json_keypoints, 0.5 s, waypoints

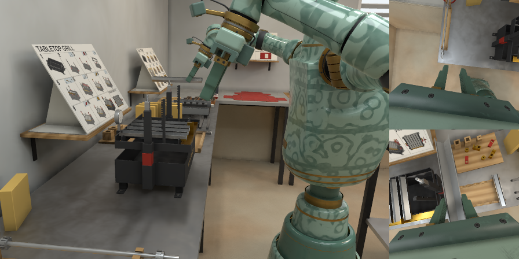R 518 -315 332, 50 -1 -87, -1 -100 1, 36. L 397 431 388, 39 2 -92, -10 -99 -7, 28. Base. Camera 365 1053 484, 9 -96 -27, -99 -10 3
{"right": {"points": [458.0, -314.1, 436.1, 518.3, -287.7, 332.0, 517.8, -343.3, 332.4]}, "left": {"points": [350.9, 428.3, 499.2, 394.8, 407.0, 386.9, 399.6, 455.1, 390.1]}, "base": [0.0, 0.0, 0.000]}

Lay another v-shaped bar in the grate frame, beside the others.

{"right": {"points": [448.0, -207.8, 469.9, 508.9, -197.7, 366.4, 508.8, -217.9, 366.4]}, "left": {"points": [350.7, 428.5, 499.2, 394.7, 407.2, 386.9, 399.5, 455.3, 390.1]}}
